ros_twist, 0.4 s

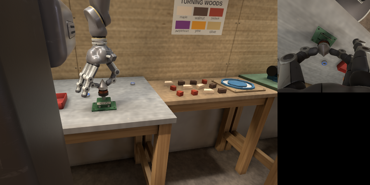R 449 -174 927, 0 0 -100, -42 91 0, 33, tips 0 -29 158, 30 99 175, 0 27 160, -30 99 175. Camera -229 -138 1169, 88 -27 -38, -28 -96 2

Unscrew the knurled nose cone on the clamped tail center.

twist: {linear: {x: 0.000, y: 0.000, z: -0.002}, angular: {x: 0.00, y: 0.00, z: -0.14}}
gripper: {position: 0.034}
thumb: {thumb_x: 0.000, thumb_y: -0.042, thumb_z: 0.019}
index: {index_x: 0.000, index_y: 0.000, index_z: 0.000}
middle: {middle_x: 0.000, middle_y: 0.060, middle_z: 0.029}
ring: {ring_x: 0.000, ring_y: 0.000, ring_z: 0.000}
